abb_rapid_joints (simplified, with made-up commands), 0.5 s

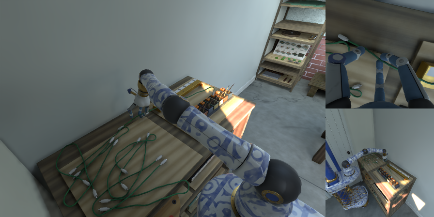R joints -11 72 -56 48 67 74 77, 735 -57 887, 20 15 -97, -29 -93 -21, 29, tips 0 -47 147, 9 5 147, -10 5 147. Torso joints 520. Base. Camera 95 378 1537, 56 -54 -63, -71 -70 -3
MoveAbsJ [-10.8,71.6,-56.2,47.9,67.0,73.5,77.0], v10, fine, tool0;
g_MoveTo 29.5;
Set_thumb [0.0,-46.6,146.9];
Set_index [9.3,4.8,147.0];
Set_middle [-9.9,5.2,147.5];
Set_torso [519.8];
Set_base [0.0,0.0,0.0];

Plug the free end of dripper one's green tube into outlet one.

MoveAbsJ [-10.2,71.5,-54.7,47.9,70.5,73.9,78.2], v40, fine, tool0;
g_MoveTo 28.1;
Set_index [8.3,4.9,146.7];
Set_middle [-8.4,4.9,146.9];
Set_base [0.1,0.0,0.0];
